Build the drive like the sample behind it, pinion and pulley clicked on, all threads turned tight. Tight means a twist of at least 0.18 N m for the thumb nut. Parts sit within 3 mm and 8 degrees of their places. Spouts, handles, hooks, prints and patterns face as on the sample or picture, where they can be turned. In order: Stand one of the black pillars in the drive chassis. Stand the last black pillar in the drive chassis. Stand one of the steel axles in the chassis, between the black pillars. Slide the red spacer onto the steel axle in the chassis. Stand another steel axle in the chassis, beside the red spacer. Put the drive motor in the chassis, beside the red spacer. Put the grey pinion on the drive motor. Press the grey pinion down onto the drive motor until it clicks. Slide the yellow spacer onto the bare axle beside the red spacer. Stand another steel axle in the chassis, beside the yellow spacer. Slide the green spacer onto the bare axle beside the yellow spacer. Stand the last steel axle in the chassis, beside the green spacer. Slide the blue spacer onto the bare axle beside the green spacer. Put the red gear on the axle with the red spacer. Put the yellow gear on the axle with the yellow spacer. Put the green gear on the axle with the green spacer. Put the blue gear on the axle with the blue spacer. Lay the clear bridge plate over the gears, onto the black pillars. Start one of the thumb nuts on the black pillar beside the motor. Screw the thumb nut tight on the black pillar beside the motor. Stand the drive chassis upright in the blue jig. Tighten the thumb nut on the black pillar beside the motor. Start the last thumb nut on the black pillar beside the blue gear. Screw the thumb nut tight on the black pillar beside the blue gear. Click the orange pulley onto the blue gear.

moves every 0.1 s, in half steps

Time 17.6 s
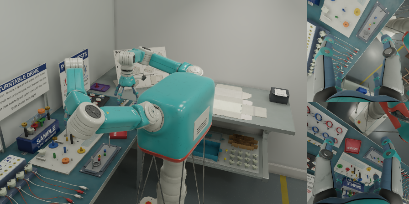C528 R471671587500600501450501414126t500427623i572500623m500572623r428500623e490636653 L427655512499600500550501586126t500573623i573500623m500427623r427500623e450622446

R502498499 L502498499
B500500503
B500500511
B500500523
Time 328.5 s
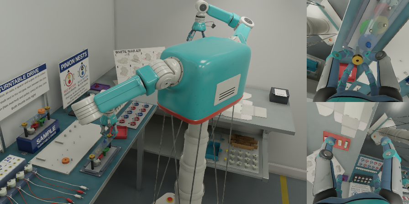C528 R571622689500600500429500430126t500427623i572500623m500572623r428500623e639595689 L451710558500600502454502411033t500523623i523500623m500477623r477500623e442636488

L502498499500388500500
L503498501501390502500
L500498500500390500500
L500498500500390500500
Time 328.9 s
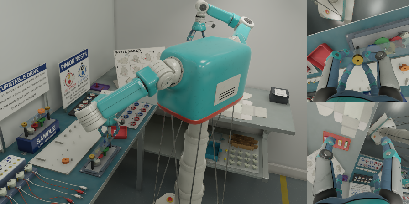C528 R571622689500600500429500430126t500427623i572500623m500572623r428500623e639595689 L451710558500600502533502406033t500523623i523500623m500477623r477500623e446642486

L502498499500388500500
L503498501500390500500
L503498501500390500500
L500498500500390500500
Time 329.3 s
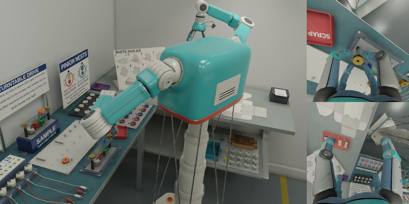C528 R571622689500600500429500430126t500427623i572500623m500572623r428500623e639595689 L451710558500600502591500459033t500523623i523500623m500477623r477500623e450649485

L500498500500388500500
L502498499500388500500
L503498501500392500500t500496500i497500500m500504500r503500500
L501498502500410500500i496500500m500505500r504500500
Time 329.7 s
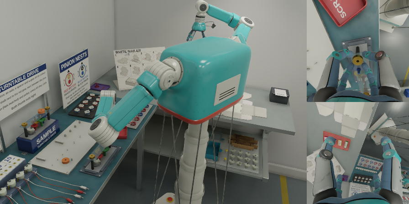C528 R571622689500600500429500430126t500427623i572500623m500572623r428500623e639595689 L451710558501600502593499537030t500521623i522500623m500478623r478500623e457658484

L500498500500432500500t500495500m500505500
L500498500501462502500t500496500i496500500m500504500r504500500
L502498499499492503500t500499500i499500500m500502499r501500500
L502498499500524500500t500497499i494500498m500507497r506500498
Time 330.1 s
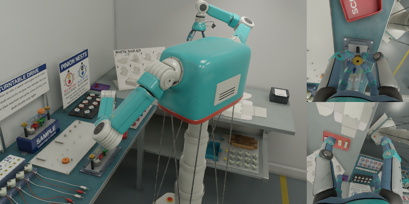C528 R571622689500600500429500430126t500427623i572500623m500572623r428500623e639595689 L451710558500600502584499555024t500518623i519500623m500481624r481500623e461661485

L500500500500552500500t500494496i490500495m500513494r511500495
L500500500500580500500t500492496i488500494m500514493r513500494
L500498500500600500500i490500495r512500494
L500498500500610500500
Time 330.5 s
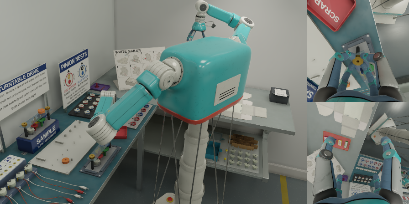C528 R571622689500600500429500430126t500427623i572500623m500572623r428500623e639595689 L451710558500600502600500496021t500517622i517500622m500483622r482500622e455655484

L500498500500610500500
L501498497500610500500r511500495
L501498497500610500500
L501498497500612500500
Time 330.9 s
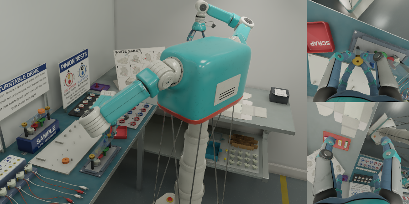C528 R571622689500600500429500430126t500427623i572500623m500572623r428500623e639595689 L451710558500600502566501425021t500517622i517500622m500483622r483500622e449647485

L499498498500612500500
L499498498500610500500
L499498498500610500500
L502498499500612500500
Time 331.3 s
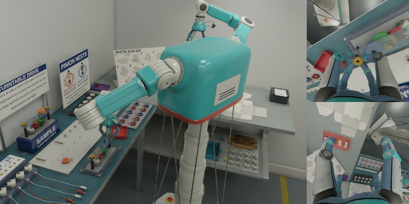C528 R571622689500600500429500430126t500427623i572500623m500572623r428500623e639595689 L451710558500600502490502400021t500517622i517500622m500483622r483500622e445640486

L502498499500612500500
L502498499500612500500
L502498499500610500500
L502498499500610500500
